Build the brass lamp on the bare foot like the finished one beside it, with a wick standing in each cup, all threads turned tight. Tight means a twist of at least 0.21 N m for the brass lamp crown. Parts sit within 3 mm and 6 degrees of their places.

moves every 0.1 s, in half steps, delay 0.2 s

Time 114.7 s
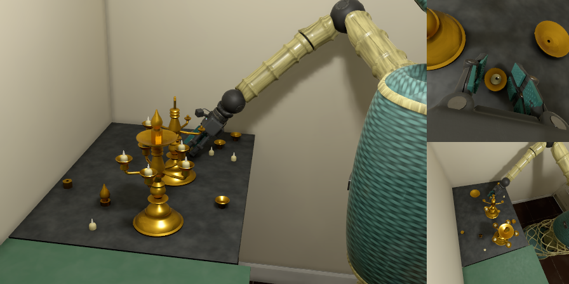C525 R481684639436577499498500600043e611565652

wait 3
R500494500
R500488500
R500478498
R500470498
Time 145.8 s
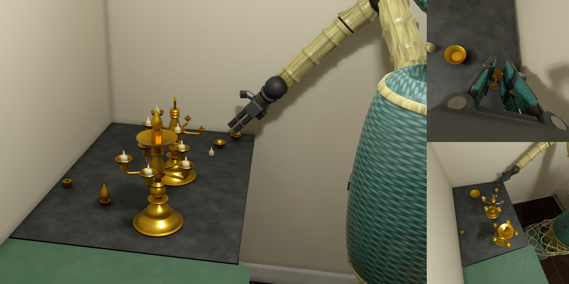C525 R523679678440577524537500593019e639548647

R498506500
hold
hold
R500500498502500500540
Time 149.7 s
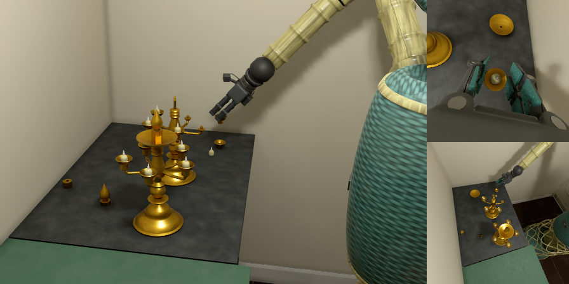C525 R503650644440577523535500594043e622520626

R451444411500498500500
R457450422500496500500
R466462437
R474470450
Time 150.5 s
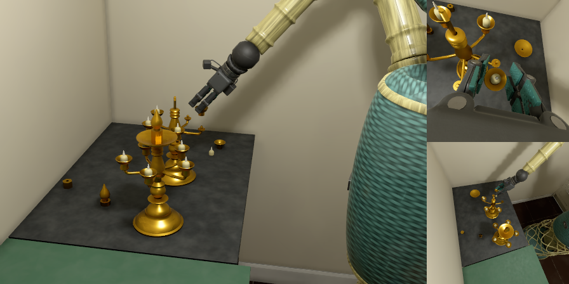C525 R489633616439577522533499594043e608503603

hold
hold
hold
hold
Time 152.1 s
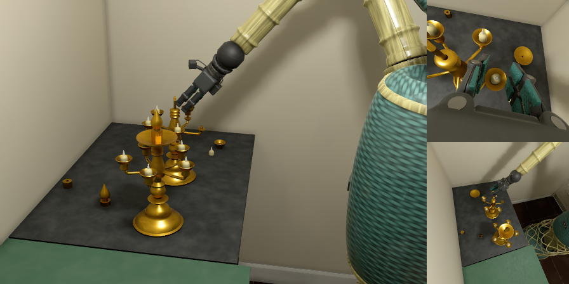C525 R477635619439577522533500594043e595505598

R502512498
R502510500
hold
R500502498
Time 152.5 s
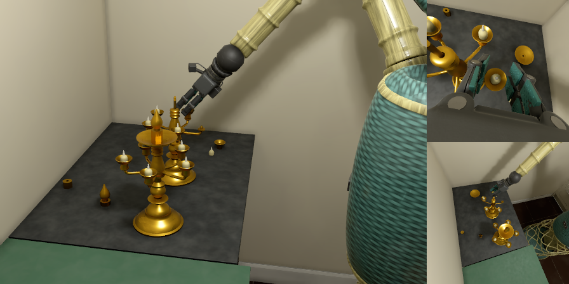C525 R477638619439577522533499594042e596508603

hold
hold
R500502498498500500515
hold
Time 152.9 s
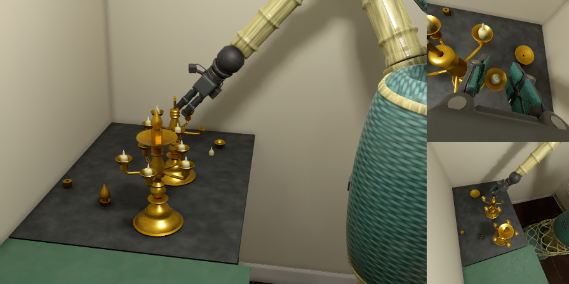C525 R477638619439576522533499594042e596508603

hold
hold
hold
hold
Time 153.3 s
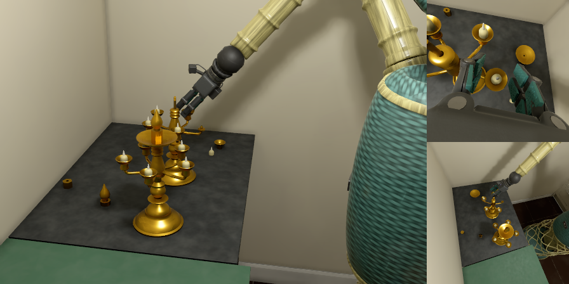C525 R477638619439577521533500594058e596508604

R502496500
R504490499
R508482497500498500500
R514478496500494500497
R522478500502488500500
R529480505500482500496
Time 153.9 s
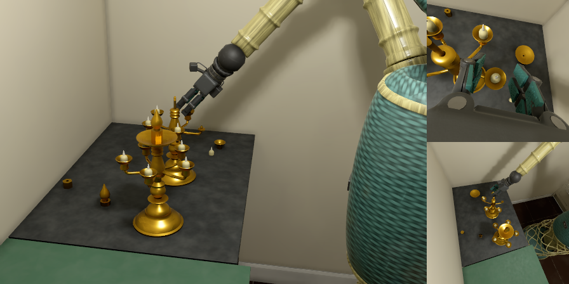C525 R478636619439576521532500595058e597506601

R538490510500474500500
R545502517500468500497
R549524527500462500500
R548546533500456500496
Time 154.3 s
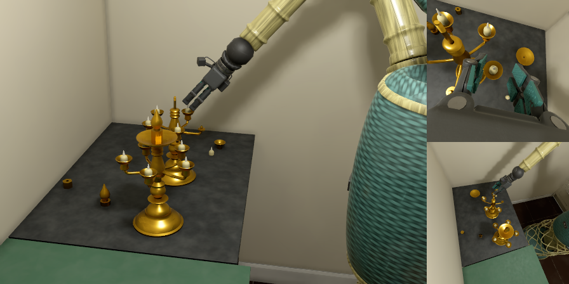C525 R486633620436576511516499599050e606502600

R545568541498454498500
R538582547498456498500
R530592550500458500500
R526598550500462500496
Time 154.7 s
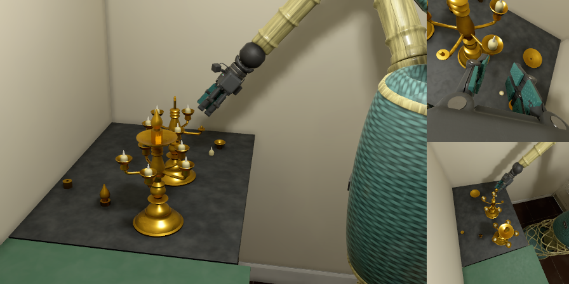C525 R496644629437577489483500599045e609512615

R520592547500468500500
R513580541500472500500
R507562531500478500500
R506548523500484500500
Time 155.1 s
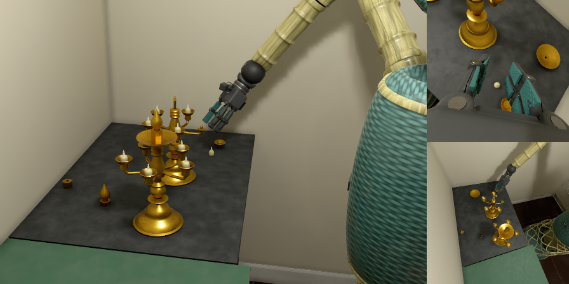C525 R501665639442577472457500590041e604529629

R504532515502490500500
R503518508502494500500
R500506502
R500500500500500500500
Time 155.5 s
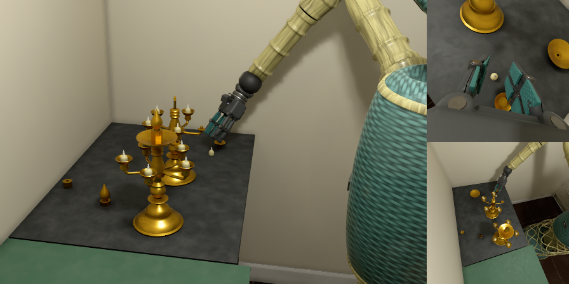C525 R502674645446577466447500585041e601536634

hold
hold
R497502494
R493506493
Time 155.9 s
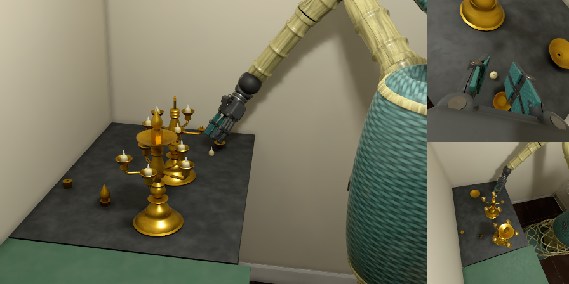C525 R502675645446577466446500584041e601536634

R491516491
R489526492
R489532492
R488534490
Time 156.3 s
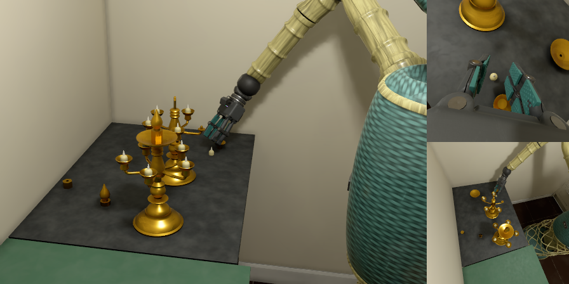C525 R501678644446577466446500584041e599539635

R491528493
R495520497
R498510498
hold
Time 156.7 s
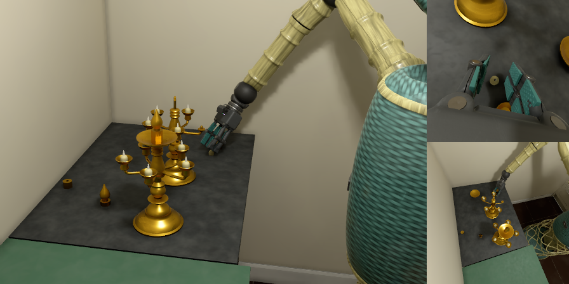C525 R498684642446577466446500584041e597544637

hold
R500498498500500500475
hold
hold
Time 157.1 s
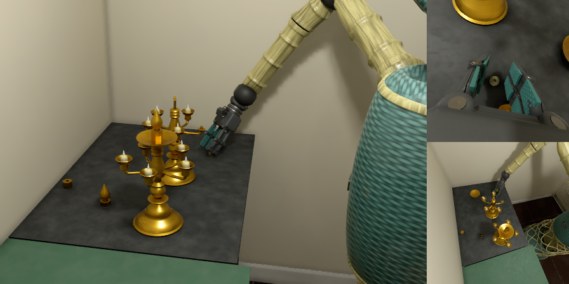C525 R498685642446577466446500584041e597545637

hold
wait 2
R502494500
R502488500500502500500
R504482501500506500500
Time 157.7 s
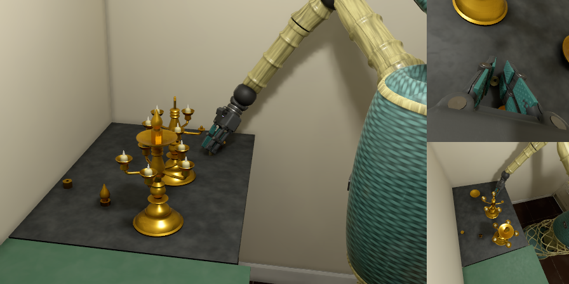C525 R498685642446577466446500584019e597544637

R509476503500514500500
R515470508500522500500
R525468514500528500500
R532470521500538500500
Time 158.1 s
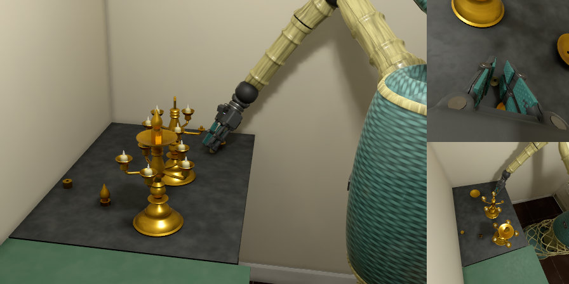C525 R500681643443577470453500588019e602540637

R537476529502546500500
R539484530502546500500
R541492530500544500500
R537500527500538500500
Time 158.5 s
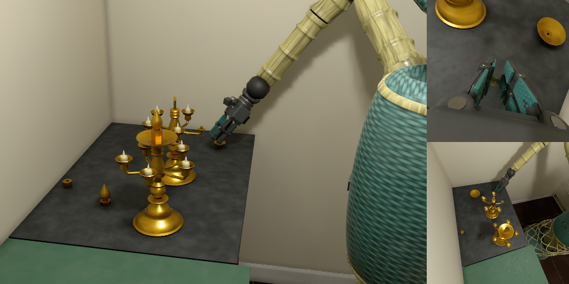C525 R506676648437577485477500597019e614537638

R528502522500532500500
R519504515500522500500
R514504510500514500500
R505502505502508500500
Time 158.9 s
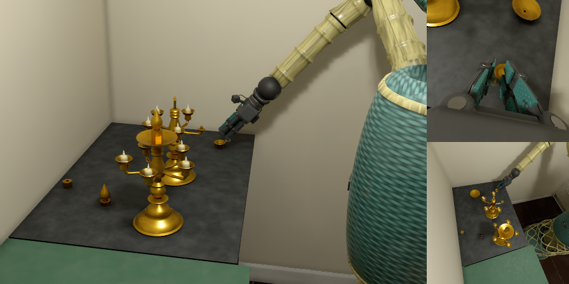C525 R514675654436576505509500600019e636546646

hold
R500498498
hold
hold
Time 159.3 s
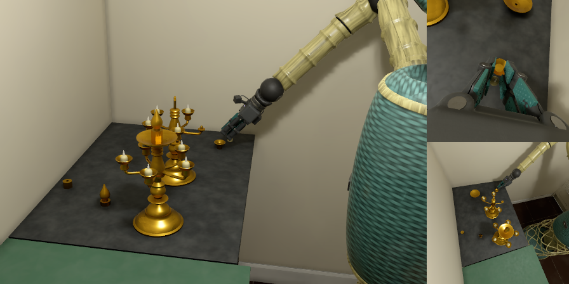C525 R516676655436576509513500599019e638548647

R494500501
R488502504
R481502505
R475504508
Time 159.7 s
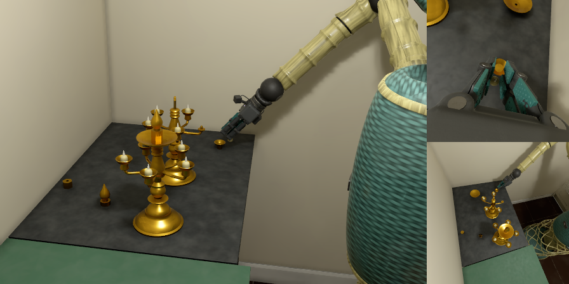C525 R515676655436576509513500599019e638548647

R471508509
R469508509
R477510506
R485510504
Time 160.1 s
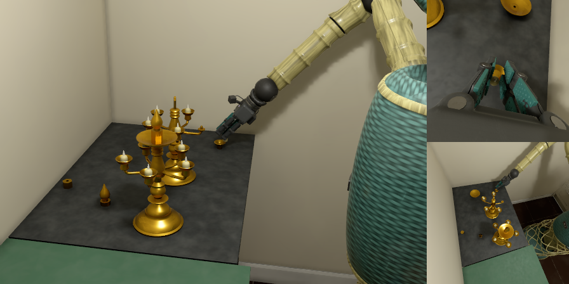C525 R509677658436577509513500599019e630548647

R492510503
R496508501
R498504498
R500502498
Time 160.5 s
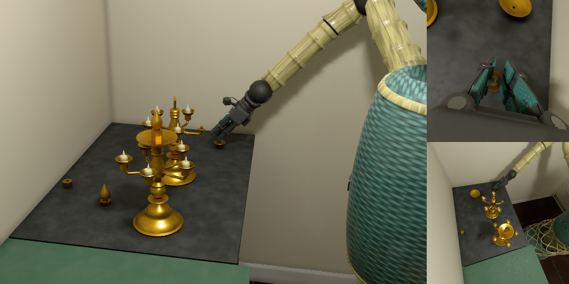C525 R506680659436577509513500599019e628551648

hold
R500500498498500500540
R500500498498500500540
R500498498500500500540
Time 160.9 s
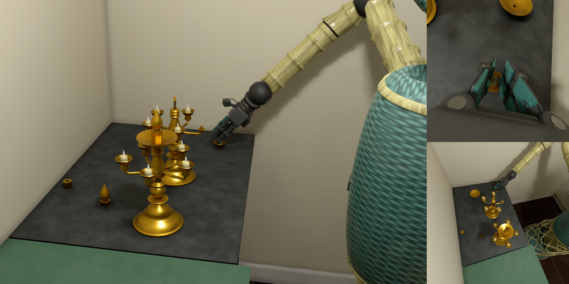C525 R506680659436576509513500599019e628552648

hold
hold
R500500500
hold
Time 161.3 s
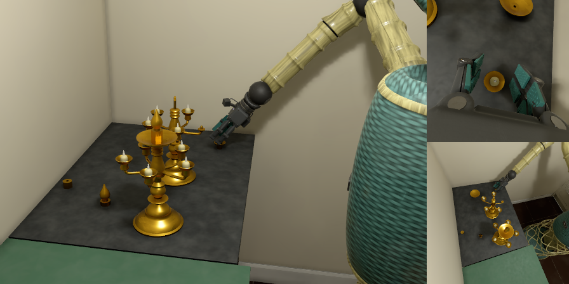C525 R506680659436576508513500599064e628552648

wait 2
R500502498
R502506498
R502510500
R502514500
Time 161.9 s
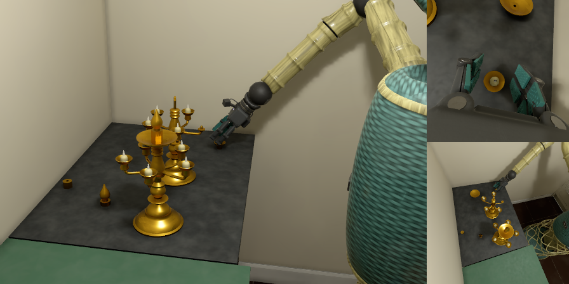C525 R506681658436576508513500599063e628553649

R502512498
R502508498
hold
hold
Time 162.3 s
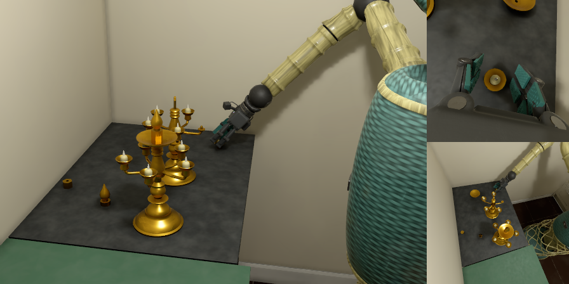C525 R507684658436576508513500599064e629556650

R500500498500500500470
hold
hold
R500498500
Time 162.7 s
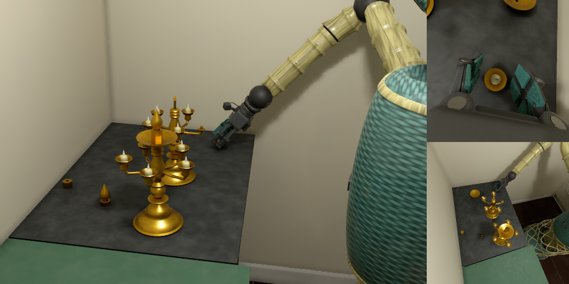C525 R507684658436576508513500599050e629556651

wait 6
R500498498
hold
hold
R500492498
R499486496
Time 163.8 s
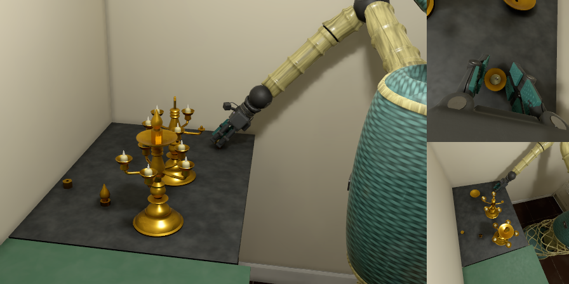C525 R507684658436576508513500599043e629556650

R498476490
R499466482502498500500
R497454468
R495444456500498500500
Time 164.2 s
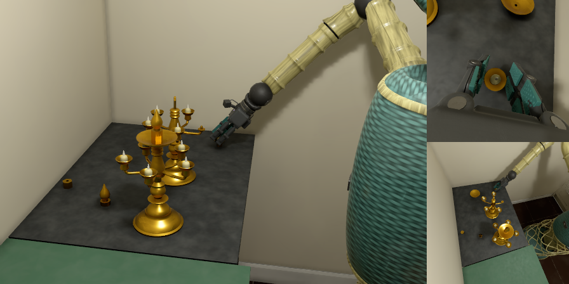C525 R506679657436576508513500599043e629551648

R493434440500496498500
R493426428500496498500
R490424414500496500500
R491424406500496500500
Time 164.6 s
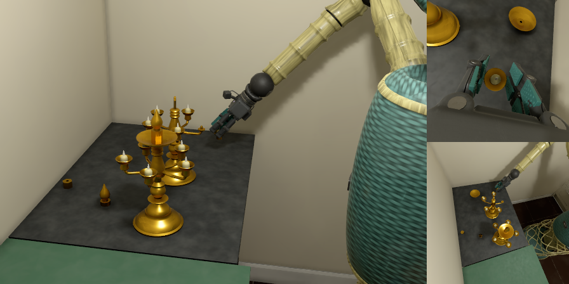C525 R505665644436577507511500599043e628538640

R490428402500494500500e487426443
R490430398e484426440
R490432396500496498500e487434441
R490436400498494498500e489440441
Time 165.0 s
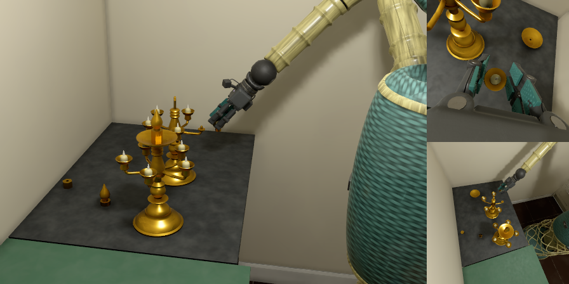C525 R504651626435576505508499600043e628527633

R492444410e489446443
R494454422500496500500e490452447
R494462436e493462457
R496472452e495472466
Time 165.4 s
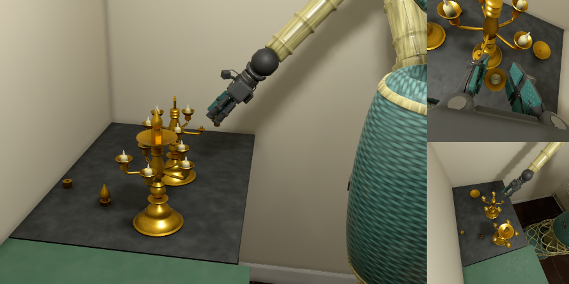C525 R502637603436577503505500600043e626511617

R499482468498498500500e496480476
R499490480e498490488
R498494490e499496494
Re500498498
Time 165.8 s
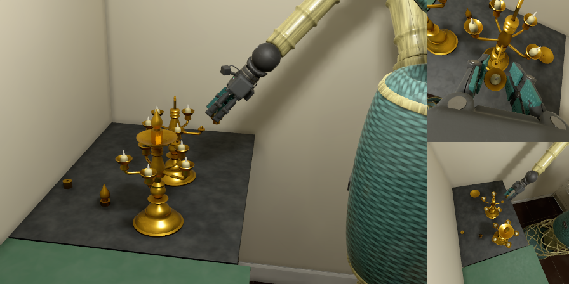C525 R502632595436577502504500600043e625507612

hold
hold
hold
hold
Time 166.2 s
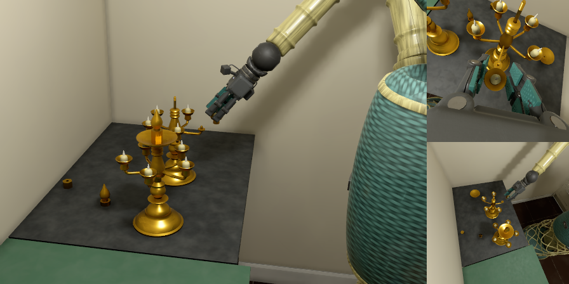C525 R501632595436577502503500600043e625507612

R494500499
R488500500
R476502502
R466502503
R462504504
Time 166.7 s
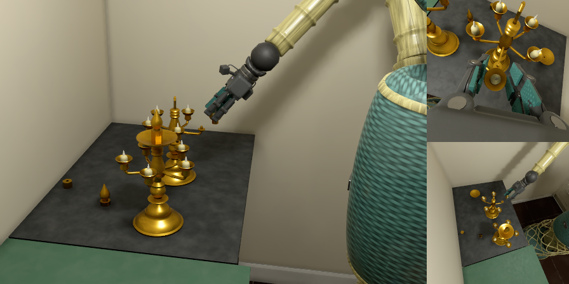C525 R500632595436577502503500600043e622506611

R462504502
R470506503
R482506501
R492508499
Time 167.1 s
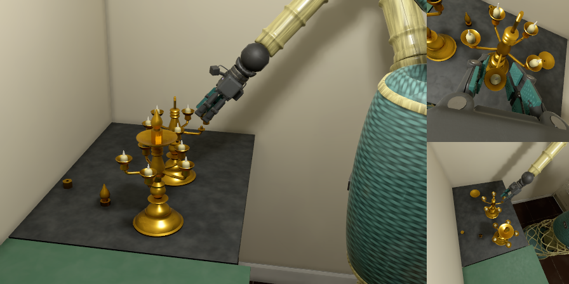C525 R491633596436577502503500600043e614507610

R496508501
R498510500
R500510500
R502510498
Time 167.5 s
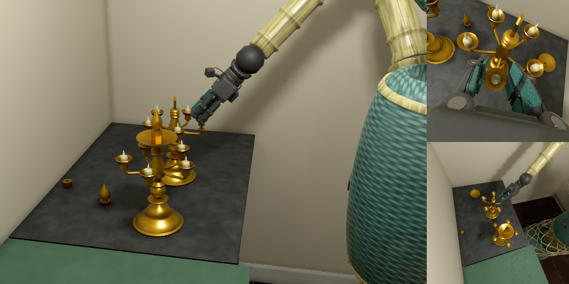C525 R490635596436577502503500600043e613509612

R502508498
R500506500
R500504500
hold
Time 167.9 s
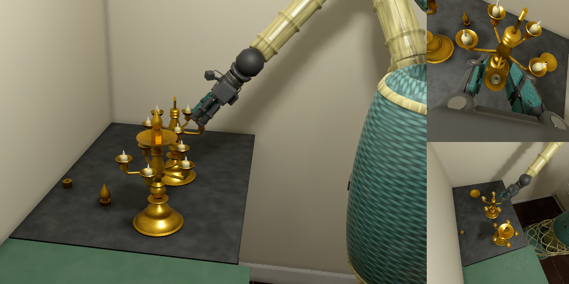C525 R490637596436577502504500600043e613513616

hold
hold
R500500498500500500514
hold
hold
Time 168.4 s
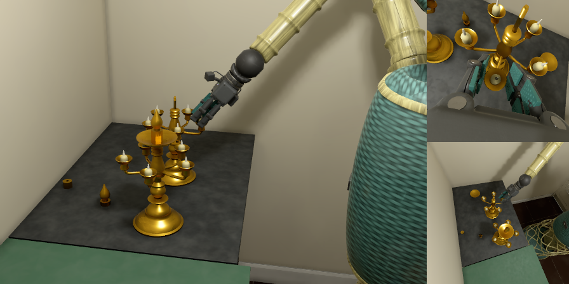C525 R490638596436577502504500600043e613513617

hold
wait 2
R502494500
R504490499
R504482501
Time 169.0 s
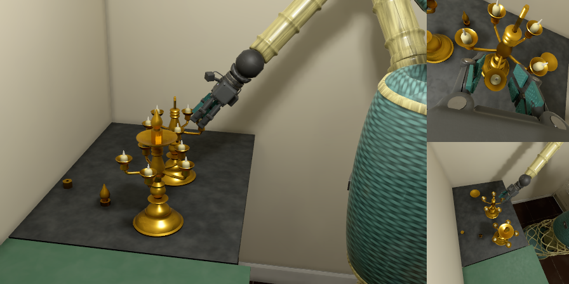C525 R490638596436577502504500600057e613513616

R501472508500500500503e501462455
R493464519e490446427
R483462531500500502506e469436398
R471462545
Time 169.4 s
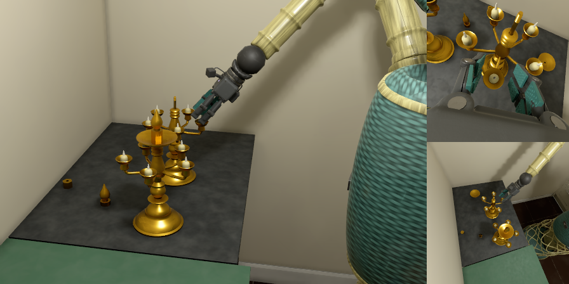C525 R490633598436577502503501600060e613505607

R461466561502498502506
R449480575503498504500
R441498588501500504506
R437516597501500504500
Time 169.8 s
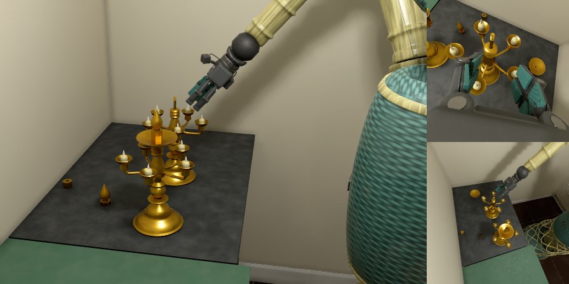C525 R483625609434575501502500600071e600496586

R434530596501498504507
R438548593
R444566594501500504508
R451578589501500506500
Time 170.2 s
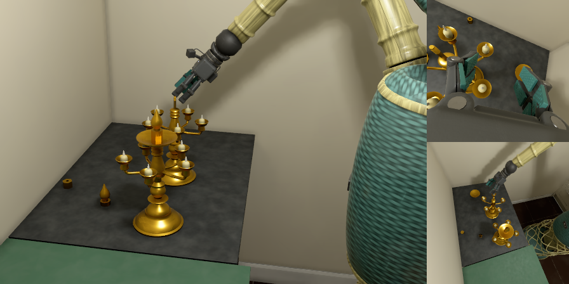C525 R469630629433574500500500600085e583506592

R457584584501500506507
R462592581501500506500
R467598574501500504506
R475598569501500504500
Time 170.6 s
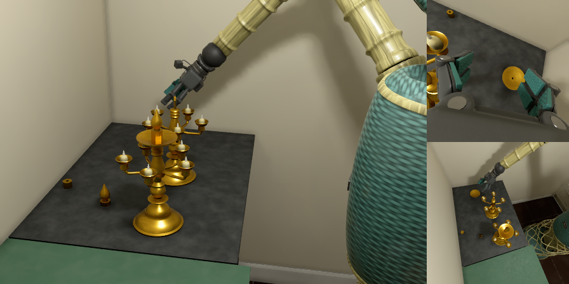C525 R459644646431573499500500600099e576520605

R479590560501500504505
R484578551501500504500
R487564543501500504500
R491548532
